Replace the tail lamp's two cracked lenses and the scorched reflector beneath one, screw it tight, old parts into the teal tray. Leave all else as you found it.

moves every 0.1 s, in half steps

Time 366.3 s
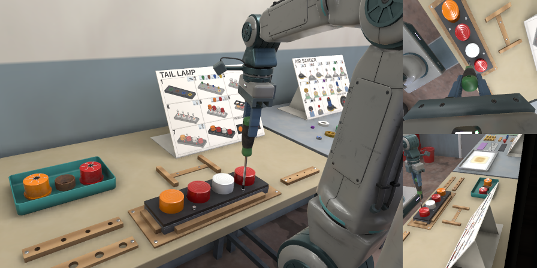C524 R534575422500600501493499600031e559500339

R500510500500620500500
R500510500498620501500
R502510499499620503500
R500510500499620503500
R500510500499620503500
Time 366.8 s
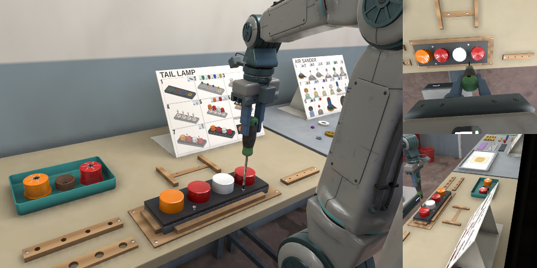C524 R534575422501600501586499551031e558500339

R500510500499620503500
R500510500499620503500
R500510500501620502500
R500510500501620502500
R500510500501620502500
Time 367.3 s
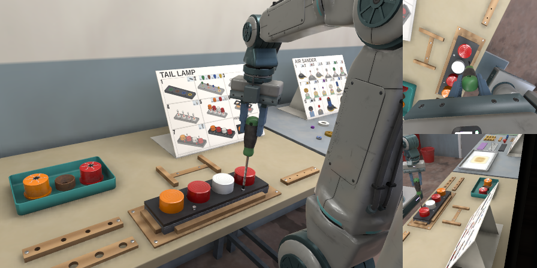C524 R535575422501600500584499446031e557500339

R500510500501622502500
R499510498501620502500
R499510498503620501500
R499510498503620501500
R499510498501620502500
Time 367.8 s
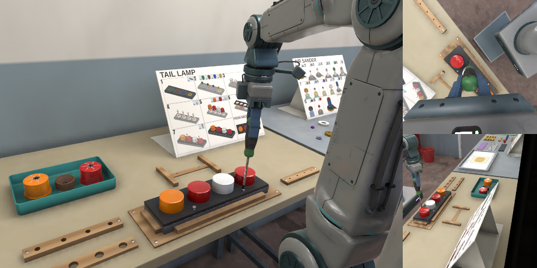C524 R534575421500600500501500400031e556500338

R497510499501612502500
R497510499500572500500
R498510501500528500500
hold
hold
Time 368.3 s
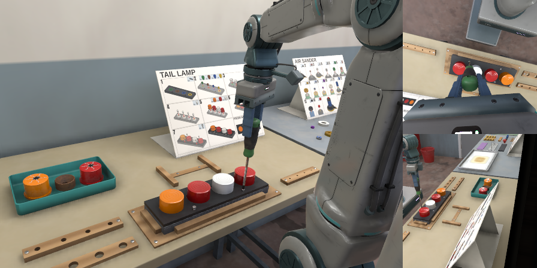C524 R534575421500600500441500420031e556500337

R500500500
R500492500500492500500
R501490502500452500500
R503494501500408500500
R504500502499388498500
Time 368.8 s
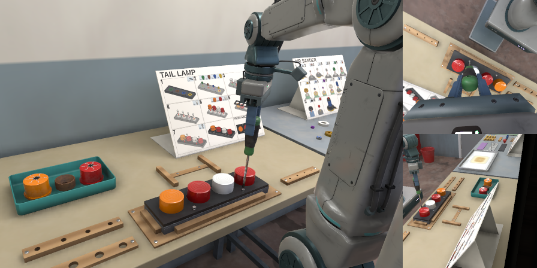C524 R534574421500600500472500404031e556500337

R502500503499384498500
R499500503499382498500
R501500502500382500500
R501500502500382500500
R499500503499382498500
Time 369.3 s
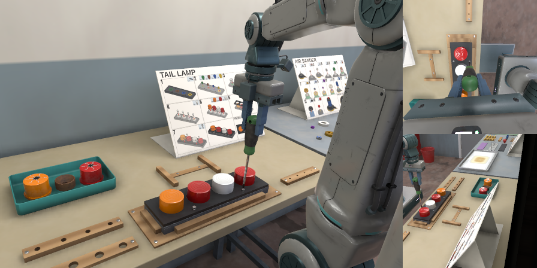C524 R535574421500600500573500432031e557500338

R499500503499382498500
R499500503499382498500
R499498503499384498500
R497500502499384498500
R498500501499382498500
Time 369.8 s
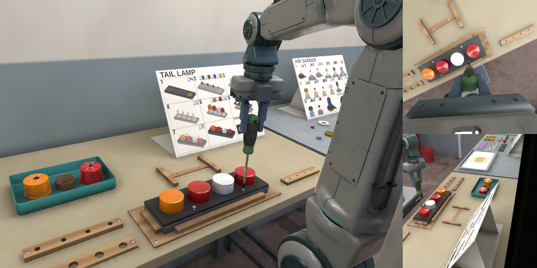C524 R534574422500600500594500534031e558500339

R497500499500382500500
R497500499500382500500
R497500499499382498500
R497500499499382498500
R499500498499382498500
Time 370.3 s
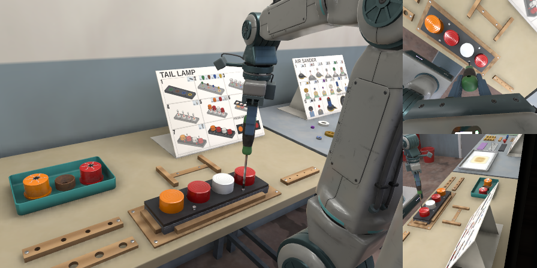C524 R534574422500600500512500599031e559500339

R498500497500382500500
R498500497500382500500
R501500497499384498500
R501500497499392498500
R501508497500430500500
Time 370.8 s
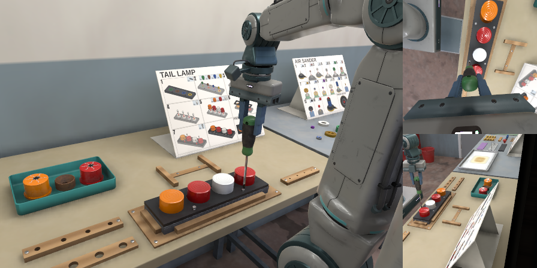C524 R533574421500600500418500558031e560500339

R500516500500482500500
R501512502500546500500
R499510503500594500500
R500510504500614500500
R500510504500620500500
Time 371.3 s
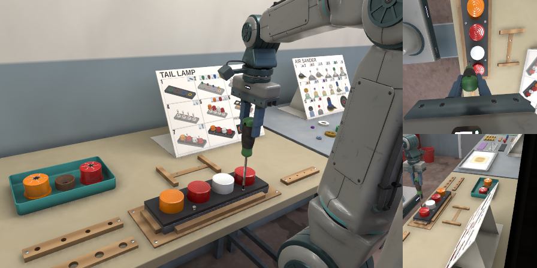C524 R533575421500600501451499587031e560500339

R502510503500620500500
R501510502501620502500
R502510499501620502500
R500510500500620500500
R501512502498620501500
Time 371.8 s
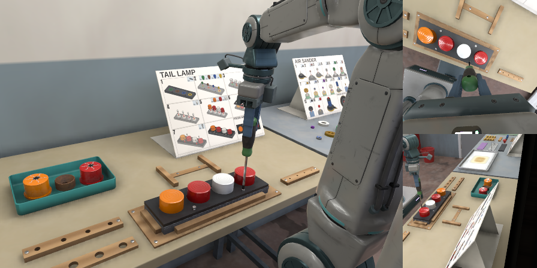C524 R534575422501600501556499583031e558500339

R501512502499620503500
R500512500499620503500
R500512500501620502500
R500512500499620503500
R501512502499622503500
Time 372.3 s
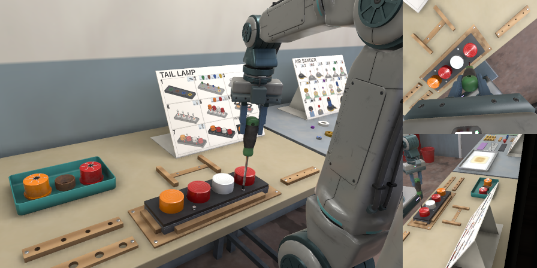C524 R534575422501600500599499487031e557500339

R500512500501620502500
R500512500501620502500
R500512500501620502500
R500512500501620502500
R499512498503620501500
